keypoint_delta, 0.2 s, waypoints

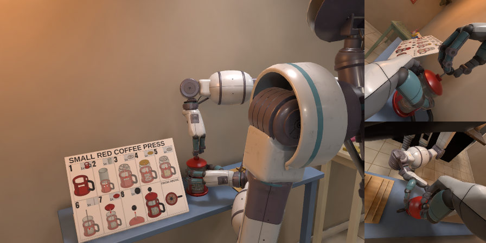R 48 490 1207, -4 94 34, 10 35 -93, 19, tips 21 39 152, 34 76 154, 9 79 154. L 52 592 1198, -56 13 82, 82 -1 57, 81, tips 22 -8 153, 30 -107 155, 6 -112 155. Base. Camera 699, -1 29 96, 100 3 0

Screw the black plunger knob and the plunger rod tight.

R466504512584505456546494497t503523493i498489497m499489496 L499500499491501493513500510t501482500i500514500m500505500 B500500500
